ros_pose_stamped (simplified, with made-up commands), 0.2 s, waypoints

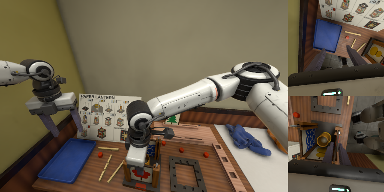R 360 -70 938, -1 0 -100, -90 44 0, 20. L 540 200 1026, 0 0 -100, 0 -100 0, 80. Base. Camera 157 -24 1374, 83 -23 -50, -27 -96 0
right_pose: {position: {x: 0.3604, y: -0.0696, z: 0.9385}, orientation: {x: 0.527, y: -0.850, z: 0.001, w: 0.003}}
right_gripper: {position: 0.0196}
left_pose: {position: {x: 0.5404, y: 0.1999, z: 1.0264}, orientation: {x: 1.000, y: 0.001, z: -0.001, w: 0.000}}
left_gripper: {position: 0.0799}
base: {forward: 0.0000, left: 0.0000, turn_left: 0.000}

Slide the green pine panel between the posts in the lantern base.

right_pose: {position: {x: 0.3962, y: -0.0900, z: 0.9985}, orientation: {x: 0.527, y: -0.850, z: 0.001, w: 0.003}}
right_gripper: {position: 0.0276}
left_pose: {position: {x: 0.5401, y: 0.2004, z: 1.0274}, orientation: {x: 1.000, y: 0.001, z: 0.000, w: 0.001}}
